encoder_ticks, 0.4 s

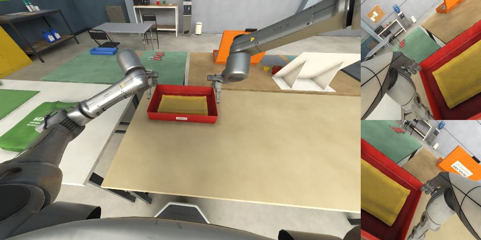R joints 118 48 -123 98 -109 39 -95, 683 -125 185, 8 1 -100, 100 4 9, 104, tips 9 -10 133, 25 112 135, 6 113 135, -11 113 131. L joints 48 47 -37 117 36 -92 58, 681 216 186, 9 0 -100, -100 -1 -9, 104, tips 9 10 133, 25 -112 135, 6 -113 135, -11 -113 132. Torso joints 701. Base. Head 6 49. Camera 135 8 576, 65 6 -75, 10 -100 0
3391,2599,649,3159,810,2489,972,104,9,-10,133,25,112,135,6,113,135,-11,113,131,2593,2583,1629,3385,2454,999,2710,104,9,10,133,25,-112,135,6,-113,135,-11,-113,132,701,0,0,2048,2112,2602

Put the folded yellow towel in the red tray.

3420,2653,649,3283,729,2530,1057,104,8,-10,133,25,112,135,6,112,135,-11,113,131,2543,2623,1659,3494,2458,963,2738,103,8,10,133,24,-112,135,6,-113,135,-11,-113,132,701,0,0,2048,2112,2602
